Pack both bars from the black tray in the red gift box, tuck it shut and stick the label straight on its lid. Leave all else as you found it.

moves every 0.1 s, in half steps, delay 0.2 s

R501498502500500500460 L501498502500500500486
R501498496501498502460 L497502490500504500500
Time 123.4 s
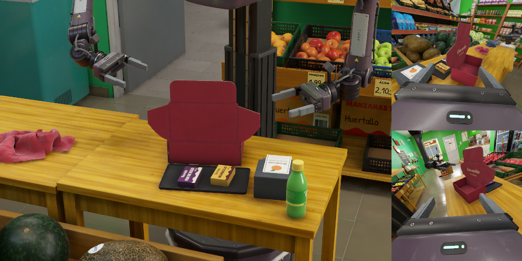C525 R451679742584519450447516417110e405607837 L560685688405513471471497596110e622601714

R501498485499496504460 L495506470499508498500
R504496467501492508460 L490510449499512496500
R506494452500488515460 L486514431498518494500
R507494441501486516460 L486518423498520494500
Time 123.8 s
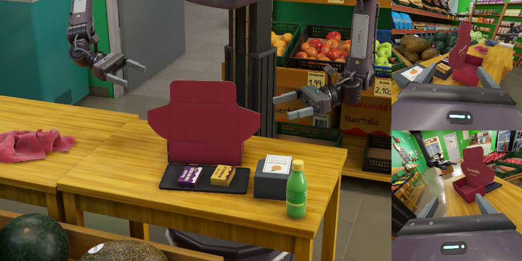C525 R451679740585521452448515416084e404607835 L559686683404513476475497597096e622602714

R509494434502486518471 L487518420498520494500
R508492432500484519500 L484518423499522492500
R507492435500484519500 L480520424498522488500
R506492439502486518500 L469520436496520482500
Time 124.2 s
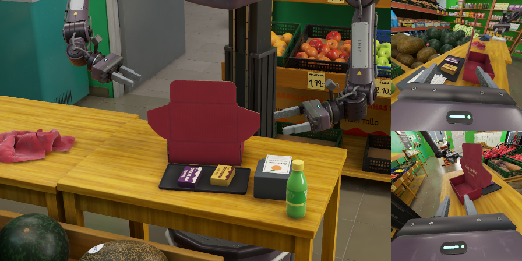C525 R453678726586532461456510411034e404604820 L556690665402517491490499600096e619609714

R505492444501486516500 L458520454497518476500
R505494450500488515500 L452520469495518470500
R505494450500488515500 L446522483493516464500
R504494446501486516500 L442524495493514458500
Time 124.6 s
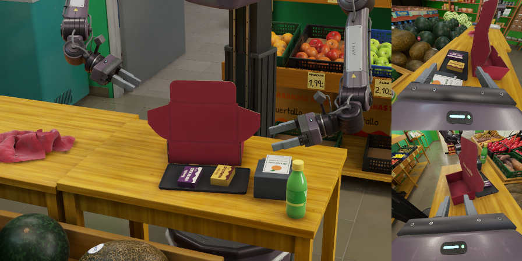C525 R454676712585544472466506406034e408600803 L548695652405531506506501600096e613611706

R506492439499484517500 L438526503491514452500
R507492435500484519500 L433528509491516451500
R505492437502486518500 L433530513492516448500
R505492444501488516500 L435534514492516450500
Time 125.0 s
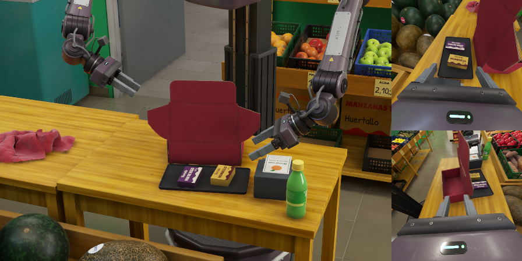C525 R455675700583553480475503403034e416596786 L536701650418555512517503599096e608602698

R503494457500490513500 L451536511493516458500
R502496472499492509500 L470536512494512468500
R502496487 L487526511496506480500
hold
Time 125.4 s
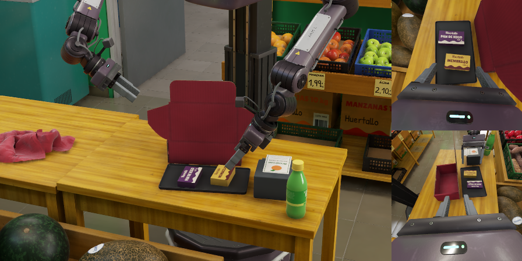C525 R456674686577563489485501401034e431597771 L522710652446583517531501595096e599607692

L501500504
hold
R502498506501500502500
hold
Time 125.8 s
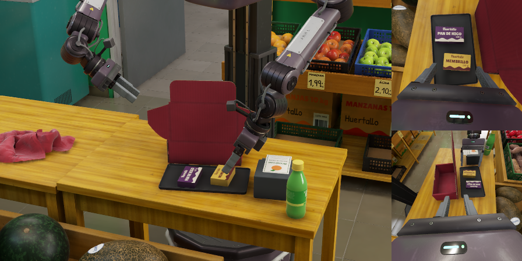C525 R456674685576564490486500401034e434598769 L521712653452586516532500595096e595610691

hold
hold
L500496506
hold
L501498504
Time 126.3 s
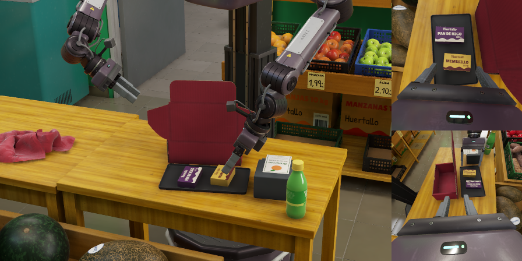C525 R456674684576565490486501401034e434597769 L521712653451586517532500595096e595610691

hold
L499502503
L494510506
L488520508
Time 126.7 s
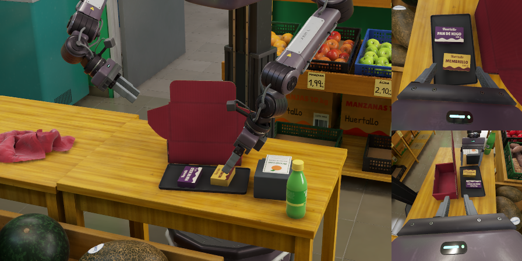C525 R456674684576565490486501401034e434597769 L521712653451586516532500595096e595610691

L483532512
L479536513
L484530509
L488520508
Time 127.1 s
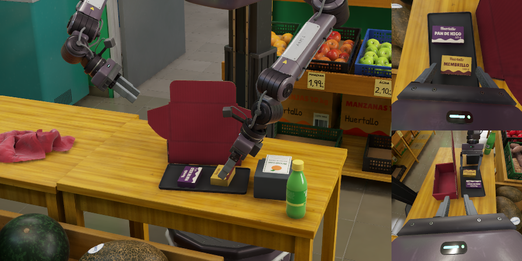C525 R456674685576565490486501401034e434597769 L518717654451586517532500595096e592613690

L494510506
hold
hold
hold
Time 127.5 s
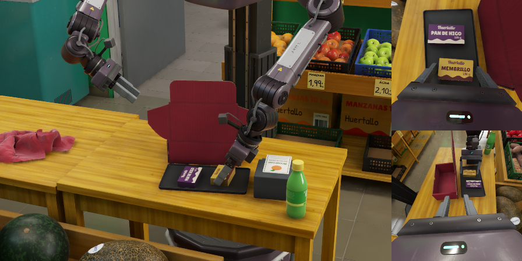C525 R456674684576565490486501401034e434597769 L515723655451586517532500595096e589616690

hold
hold
L501496502
hold
hold
L499496503500500500482
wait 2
L501498504
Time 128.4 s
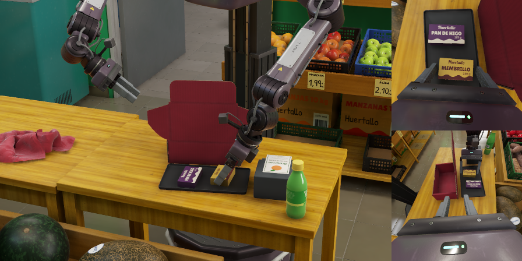C525 R456674685576565490486501401034e434597769 L515722655451586517532500595096e589616690

L501498504500500500494
L501484504
L501462504
L513440500498500501506
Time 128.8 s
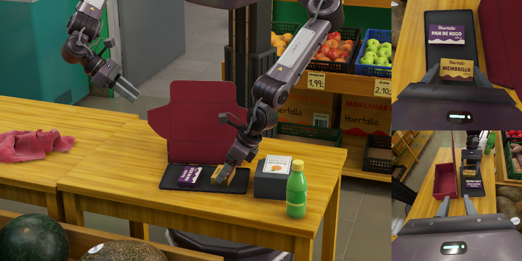C525 R456674684576565490486501401034e434597769 L515722655451586517532500595080e589616690

L532428500
L556428499
L578436496503498501500
L594450499502492499500
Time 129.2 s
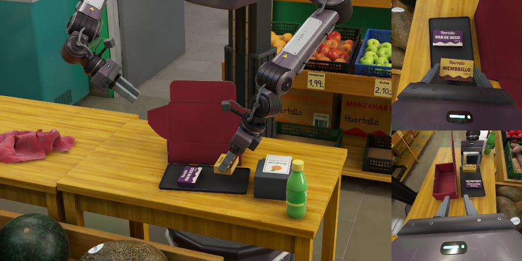C525 R456674684576564490486501401034e434597769 L519711655452586516532501595080e596609691

L602462505500488500500
L600476519500482500500
L595486535500476500500
L575492558498476501500
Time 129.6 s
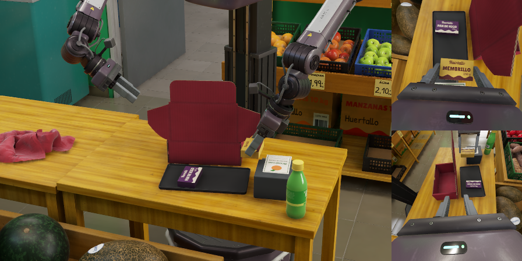C525 R456674684576565490486501401034e434597769 L539700654451586514527500596080e608595697

L549492583500478500500
L521492598500474500500
R499498504 L497494604500468500500
L472494591501460502500
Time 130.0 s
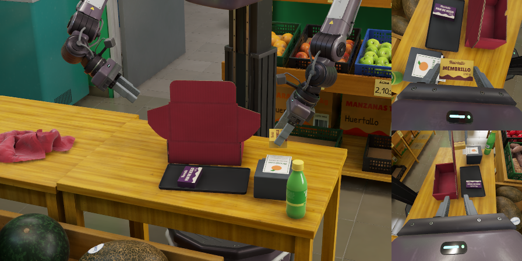C525 R456674685576565490486501401034e434598769 L555698666449586505509500600080e616577705

L448494569501452502500
L432494551500448500500
L424494537500446500500
L423494529500446500500
